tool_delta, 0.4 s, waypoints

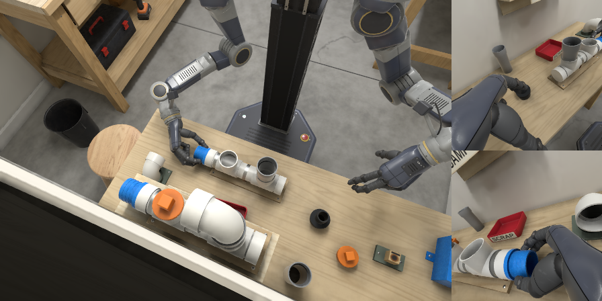R -136 839 367, 81 45 -38, -42 0 -91, 40, tips 13 19 124, 24 74 125, 6 74 125, -10 43 56, -22 41 51. L 326 721 259, -31 91 29, 69 0 72, 96, tips 15 12 123, 24 -105 124, 6 -106 125, -10 -40 70, -21 -39 61. Base. Camera 884, -6 91 41, 100 6 0

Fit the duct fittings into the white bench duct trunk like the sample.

R499500497500500500503t500498500i500503500m500503501r500500500l500500500 L481470499500496499476t500482501i500519501m500517500r500500496l501500498 B500500500
